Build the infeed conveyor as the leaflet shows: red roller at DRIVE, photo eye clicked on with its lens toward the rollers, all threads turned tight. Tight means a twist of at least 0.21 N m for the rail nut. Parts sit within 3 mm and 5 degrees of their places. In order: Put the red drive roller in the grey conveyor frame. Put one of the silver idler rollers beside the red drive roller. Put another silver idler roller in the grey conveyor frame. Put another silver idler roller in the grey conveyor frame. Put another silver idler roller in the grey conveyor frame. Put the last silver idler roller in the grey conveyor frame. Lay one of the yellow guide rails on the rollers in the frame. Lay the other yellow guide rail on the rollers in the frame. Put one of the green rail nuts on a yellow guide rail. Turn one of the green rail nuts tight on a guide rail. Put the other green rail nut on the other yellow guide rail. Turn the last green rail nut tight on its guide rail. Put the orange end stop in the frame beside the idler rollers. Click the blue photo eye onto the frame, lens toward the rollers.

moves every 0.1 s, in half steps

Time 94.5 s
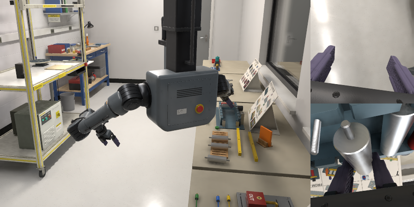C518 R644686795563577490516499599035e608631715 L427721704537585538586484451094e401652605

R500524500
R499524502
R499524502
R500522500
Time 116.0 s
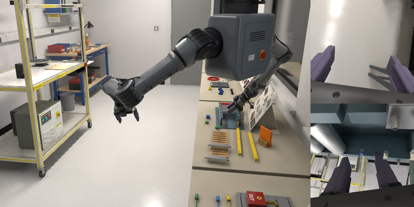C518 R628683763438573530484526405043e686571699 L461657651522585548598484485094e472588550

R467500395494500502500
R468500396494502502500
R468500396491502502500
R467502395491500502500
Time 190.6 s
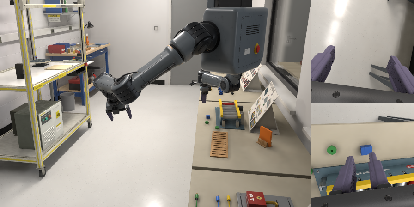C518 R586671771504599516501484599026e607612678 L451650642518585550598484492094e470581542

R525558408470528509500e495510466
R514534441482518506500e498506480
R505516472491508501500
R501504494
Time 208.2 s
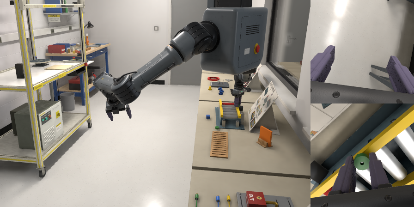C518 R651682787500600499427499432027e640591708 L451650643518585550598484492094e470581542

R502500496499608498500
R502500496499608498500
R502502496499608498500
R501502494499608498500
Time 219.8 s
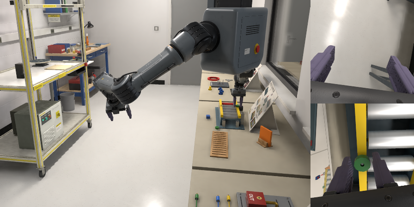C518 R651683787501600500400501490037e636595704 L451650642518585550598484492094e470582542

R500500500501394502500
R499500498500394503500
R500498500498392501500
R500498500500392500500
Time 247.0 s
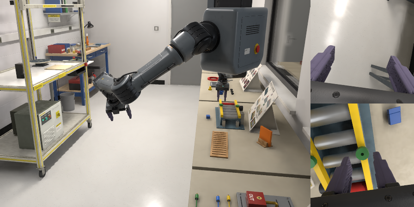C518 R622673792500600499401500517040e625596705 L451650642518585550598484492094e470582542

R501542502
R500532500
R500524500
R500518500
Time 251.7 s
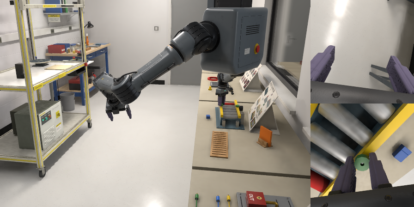C518 R622682792500600499425500434027e622595707 L451650642518585550598484493094e470581542

R500500503502606499500
R500502503502606499500
R501502504502606499500
R502502503502606499500
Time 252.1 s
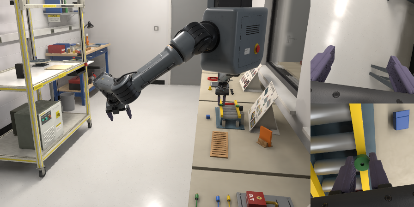C518 R622682791500600499402500519027e616594708 L451650642518585550598484492094e470581542

R502502503502606499500
R502502503502606499500
R502502503502606499500
R502502503502604499500
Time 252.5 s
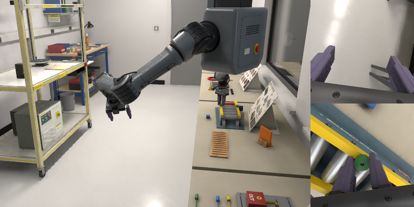C518 R622682792499600500447500585027e612588713 L451650642518585550598484492094e470582542

R502502503502604499500
R504502502500606497500
R504502502500606497500e507474520
R503502500502606499500e503490508
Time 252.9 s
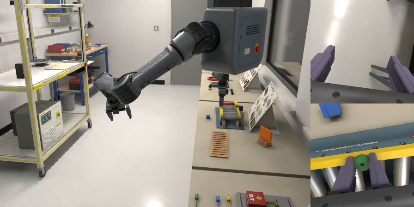C518 R622682792500600500524500597027e612581719 L451650642518585550598484492094e470582542

R503502500502606499500e502496503
R503502500500606500500e502500499
R503502500502598499510e499502498
R503502500500560497500e500502500
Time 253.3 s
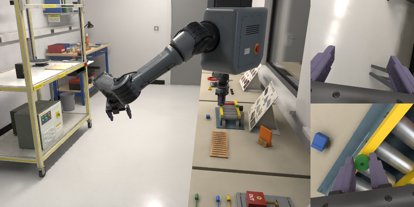C518 R622682792500600500586500552027e612581719 L451650642518585550598484492094e470581542

R503502500499522498500
hold
R500498503500492500500
R498498501500454500500
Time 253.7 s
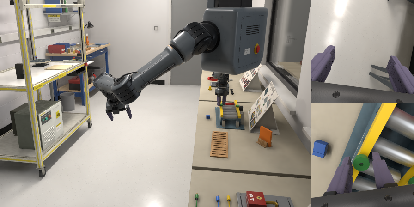C518 R622682792500600500590500543037e613581719 L451650642518585550598484492094e470582542

R500500500500412500500
R499502498500394500500
R500502500500392500500e500542466
R500500500500392500500
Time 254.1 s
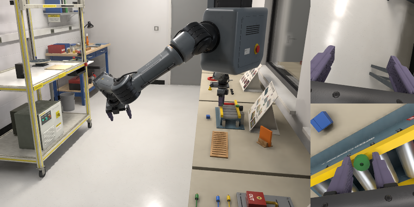C518 R622682792501600500536500593037e612588714 L451650642518585550598484492094e470582542

R500500497500392500500
R500500500500394503500
R500502500498394501500
R501500502500394500500
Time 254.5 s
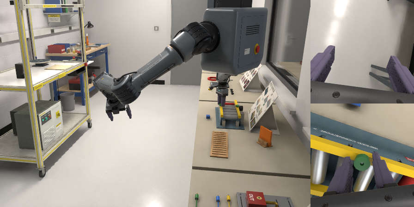C518 R622682792500600500466500594037e616594709 L451650642518585550598484492094e470582542

R500500500501392502500
R500500500501392502500
R501500502500394500500
R501500502500394500500
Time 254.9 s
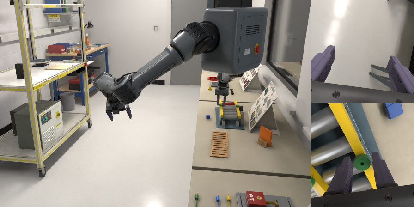C518 R622682792501600500404501529037e621595707 L451650642518585550598484492094e470582542

R500500500498394501500
R500500500498394501500
R498498501500394500500
R500500500500394500500
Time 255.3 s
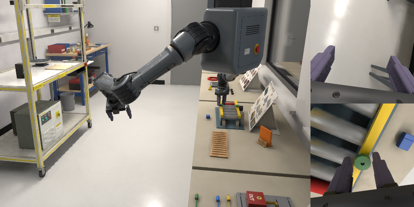C518 R622682792501600500414501449037e626591710 L451650642518585550598484492094e470582542

R502502499498394501500
R500498500498392501500
R500498500498392501500
R500500500500394500500
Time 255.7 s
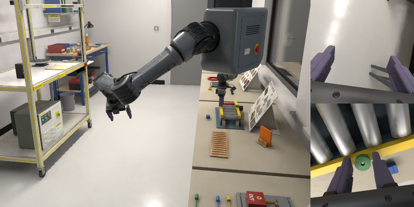C518 R622682792501600500469500405037e628584716 L451650642518585550598484492094e470582542

R500500500500394500500
R500500500500394500500
R500498500500392500500e496492505
R500498500500392500500e500502497
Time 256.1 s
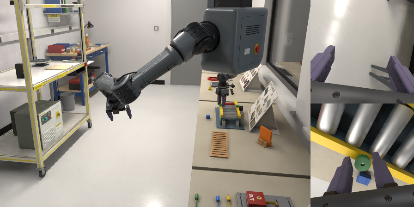C518 R622682792500600500547500412037e627580719 L451650642518585550598484492094e470581542

R499502498498392501500e499502498
R498502501500394500500e498502501
R500500503500400500500e498500501
R503500500500438500500
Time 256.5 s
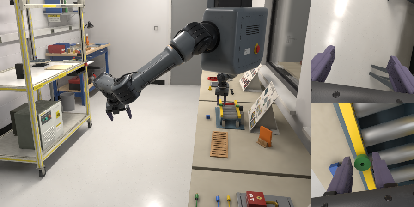C518 R622682792500600500599500483037e627581719 L451650642518585550598484492094e470582542

R500500500500478500500
hold
R500500500500500500463
hold
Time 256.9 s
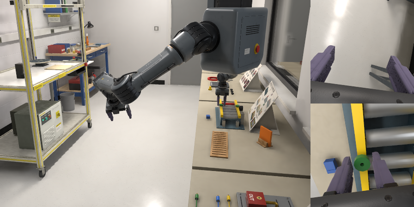C518 R622682792500600500600500493037e627580719 L451650642518585550598484492094e470582542

hold
hold
hold
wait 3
R501498502
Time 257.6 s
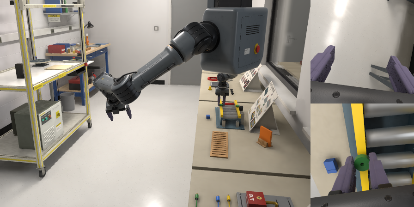C518 R622682792500600500600500493027e627581719 L451650642518585550598484492094e470582542

R503498500500508500500
R503496500500546500500
R503498500500586500500
R501498502500606500500
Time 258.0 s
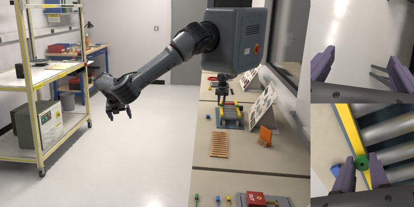C518 R622682792500600500592500460027e628582718 L451650642518585550598484492094e470582542

R501498502500608500500e502526479
R501498502500608500500
R501498502500608500500
R501498502500608500500
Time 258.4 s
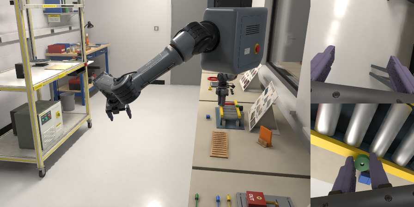C518 R622682792500600500533500406027e628588713 L451650642518585550598484492094e470581542

R501498502500608500500
R501498502500608500500
R501498502500608500500
R501498502500608500500
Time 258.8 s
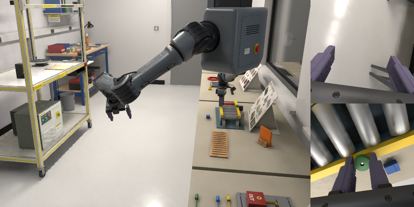C518 R622682792500600500453500412027e624593709 L451650642518585550598484493094e470581542

R501498502500608500500
R501498502500606500500
R502498503500606500500
R502498503500608500500
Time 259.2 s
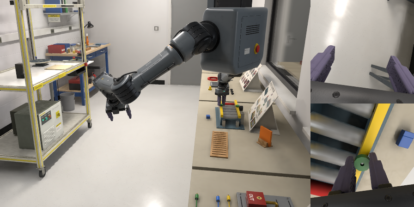C518 R622682792500600500403500475027e619595707 L451650642518585550598484493094e470581542

R502498503500606500500
R502498503500606500500
R502498503502608499500
R502498503502608499500e479466530
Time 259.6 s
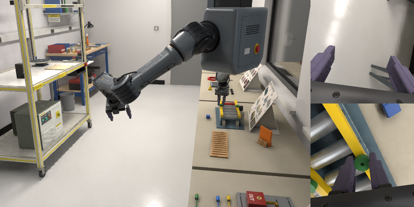C518 R622682792500600500416500554027e614591711 L451650642518585550598484492094e470581542

R502498503500606500500
R504498502500606500500
R504498502502608499500
R504498502502608499500e504472522
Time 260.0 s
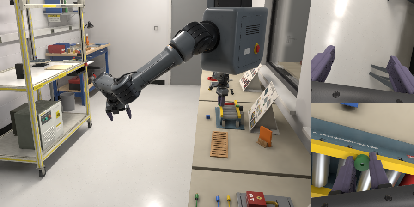C518 R622682792500600500482500598027e612583717 L451650642518585550598484492094e470581542

R504498502500606500500e505486511
R504498502500606500500e500500500
R504498502499608498500e500502497
R503498500499608498500
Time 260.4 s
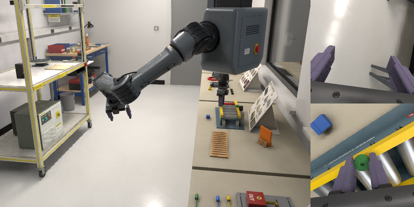C518 R622682792500600500560500580027e613581719 L451650642518585550598484492094e470582542

R503498500502600499510e500498503
R503498500502562499500e496504498
hold
R503498500499502498500
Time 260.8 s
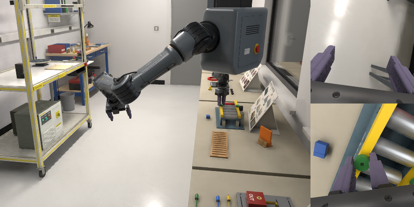C518 R622682792500600500590500543029e613581719 L451650642518585550598484492094e470581542

hold
hold
R497502500500490500500e498508494
R500500500500454500500e495520486
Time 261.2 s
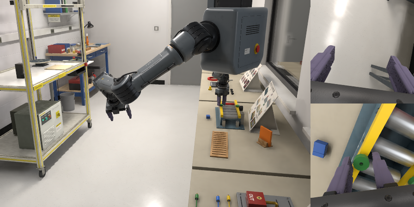C518 R622682792501600500589500545037e613581719 L451650642518585550598484492094e470581542

R500500500500414500500
R500502500500394500500
R499502498500392500500
R500500500498392501500
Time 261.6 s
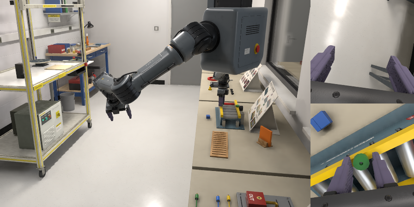C518 R622682792501600500546500589037e612588714 L451650642518585550598484492094e470581542

R500500500498392501500
R501498502500392500500
R500502500500392500500
R500502500500394500500
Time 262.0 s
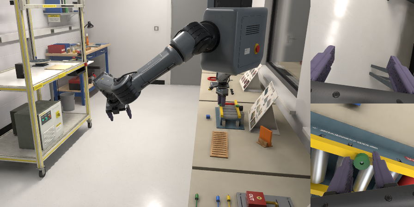C518 R622682792501600500456501590037e616593709 L451650642518585550598484492094e470581542

R501498502501394502500
R500500500500394503500
R500500500498394501500
R501500502500394500500
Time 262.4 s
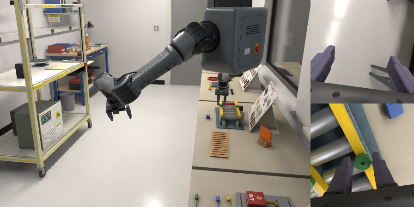C518 R622682792500600500408500539037e621594708 L451650642518585550598484492094e470581542

R500500500500392500500
R500500497498392501500
R500500500498394501500
R498500501500394500500
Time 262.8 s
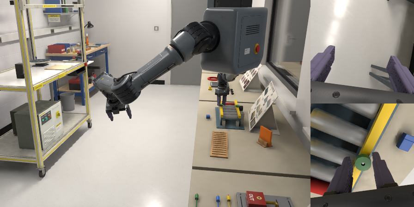C518 R622682792501600500414501449037e626591711 L451650642518585550598484492094e470581542

R498498501501394502500
R500500500498394501500
R501500502498394501500
R500498500498392501500
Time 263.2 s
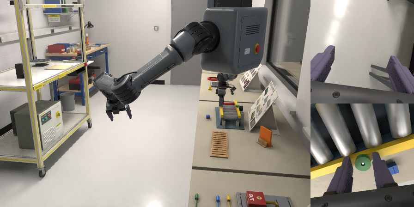C518 R622682792500600500478500403037e628584716 L451650642518585550598484492094e470581542

R502498499500392500500
R500500500500394500500e499490508
R500500500500392500500
R500500500500392500500e500498500
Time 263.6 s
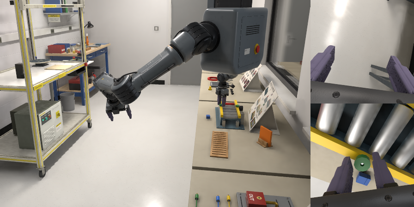C518 R622682792500600500548500412037e627580719 L451650642518585550598484492094e470582542

R501500502500394500500e499500498
R499502498500392500500e500504497
R498500501500398500500e500500500
R500500500500438500500
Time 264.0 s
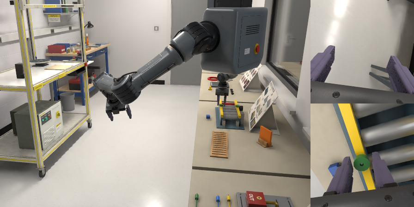C518 R622682792500600500599500483037e627581719 L451650642518585550598484492094e470581542

R500500500500480500500
hold
R500500500500500500463
hold
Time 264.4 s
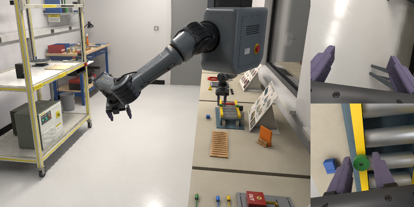C518 R622682792500600500600500493037e627580719 L451650642518585550598484492094e470581542

hold
hold
hold
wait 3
R503498500
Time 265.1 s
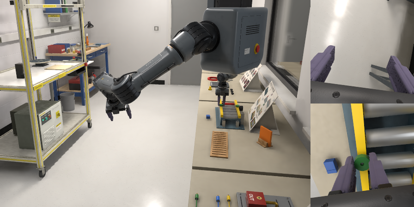C518 R622682792500600500600500493027e627580719 L451650642518585550598484492094e470581542

R503498500500508500500
R503498500500546500500
R503498500500586500500
R503498500500604500500
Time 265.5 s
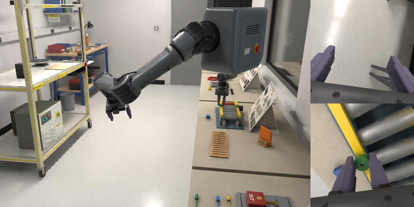C518 R622682792500600500587500451027e628582718 L451650642518585550598484492094e470581542

R503498500500608500500e503524483
R503498500500610500500
R503498500500610500500
R503498500500608500500e491532474
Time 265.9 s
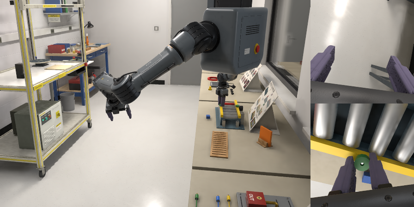C518 R622682792500600500533500406027e628587714 L451650642518585550598484492094e470581542

R502498503500608500500
R502498503500608500500
R502498503500608500500
R502498503500608500500
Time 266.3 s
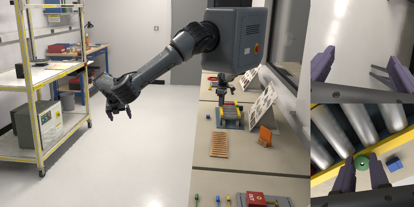C518 R622682792500600500444500417027e624593709 L451650642518585550598484493094e470581542

R502498503500608500500
R502498503500608500500
R502498503500608500500
R502498503500608500500
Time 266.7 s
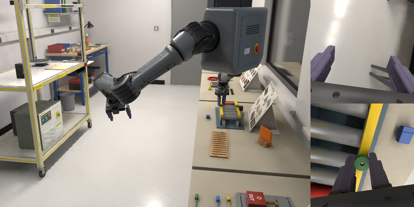C518 R622682792500600500401500485027e619595708 L451650642518585550598484493094e470581542

R502498503500608500500
R504498502502608499500
R505500504502606499500
R505500504500606500500
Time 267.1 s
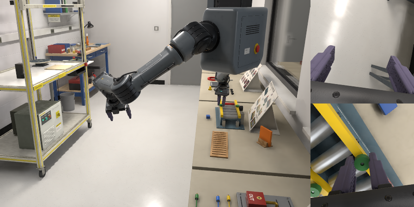C518 R622682792500600500422500562027e614591711 L451650642518585550598484493094e470581542

R505500504499606498500
R504500502500608497500
R504500502500608497500
R504500502500606497500e504474519
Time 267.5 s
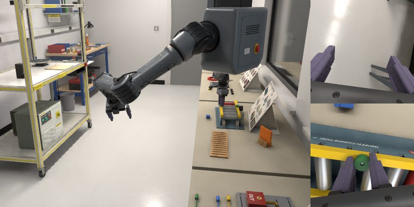C518 R622683792500600499482500598027e613583718 L451650642518585550598484492094e470581542

R504500502500606497500e501488509
R506500501502608499500e501496504
R504500502502608499500e500500500
R504500502500608497500e502502499
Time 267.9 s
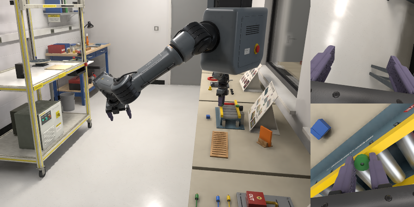C518 R622683792500600500568500573027e613581719 L451650642518585550598484492094e470582542

R504500502500600497510
R504500502502560499500
R504500502502520499500e499502498
hold
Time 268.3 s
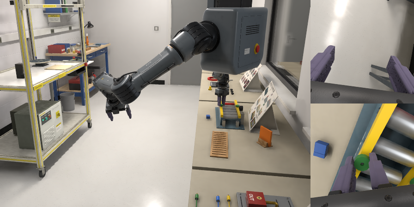C518 R622683792500600500590500543028e613581719 L451650642518585550598484492094e470581542

hold
hold
R499500498500492500500
R499500498500456500500
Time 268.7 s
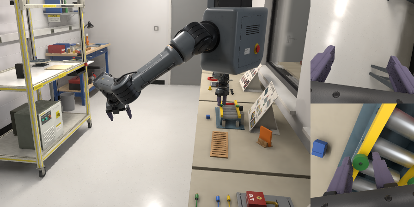C518 R622682792500600500587500549037e613581719 L451650642518585550598484492094e470581542

R500500500500416500500
R500500500499400498500
R498500501500396500500
R500500500498396501500
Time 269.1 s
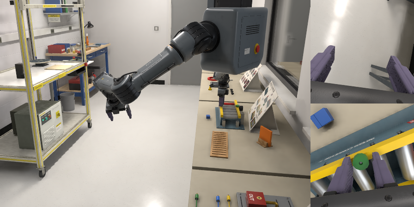C518 R622682792500600500530500595037e612587715 L451650642518585550598484492094e470581542

R500502500500398500500e513534471
R500502500500398500500
R500502497500398500500
R501498502501398502500
